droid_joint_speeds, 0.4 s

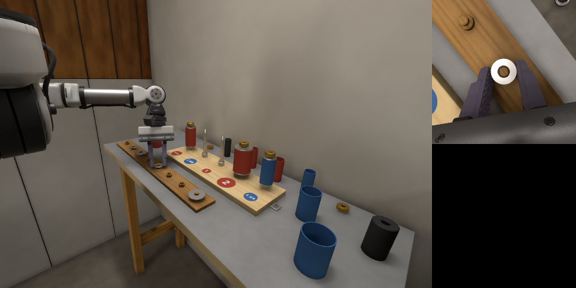R joints -72 87 93 113 72 93 99, 613 69 27, -30 -24 -92, -64 77 1, 29. Torso joints 586. Base. Camera 137 -335 327, 86 36 -35, 40 -92 4

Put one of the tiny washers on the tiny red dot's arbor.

[0.01, 0.05, -0.07, 0.01, -0.07, 0.04, -0.03, 0.79, 0.000, 0.000, 0.000, 0.000]
